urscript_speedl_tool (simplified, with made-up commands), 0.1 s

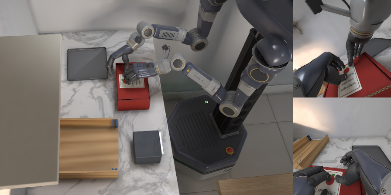R -59 1223 912, -3 74 -67, -100 0 4, 41, tips 15 18 125, 21 75 125, 4 74 125, -12 75 122, -28 76 109. L 2 1215 883, -49 87 -5, 86 50 8, 16, tips 15 -31 124, 21 -62 126, 4 -62 125, -13 -63 122, -28 -65 109. Base. Camera 1321, 5 84 54, 100 -6 0

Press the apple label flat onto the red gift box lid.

right: speedl(in_tool([0.000, 0.000, 0.000, 0.00, 0.00, 0.00]), a=5)
right: rq_move(142)
right: set_thumb([0.000, 0.000, 0.000])
right: set_index([0.000, 0.000, 0.000])
right: set_middle([0.000, 0.000, 0.000])
right: set_ring([0.000, 0.000, 0.000])
right: set_little([0.000, 0.000, 0.000])
left: speedl(in_tool([-0.001, 0.051, -0.020, 0.00, 0.00, 0.00]), a=5)
left: rq_move(213)
left: set_thumb([0.000, 0.000, 0.000])
left: set_index([0.000, 0.000, 0.000])
left: set_middle([0.000, 0.000, 0.000])
left: set_ring([0.000, 0.000, 0.000])
left: set_little([0.000, 0.000, 0.000])
set_base([0.000, 0.000, 0.00])
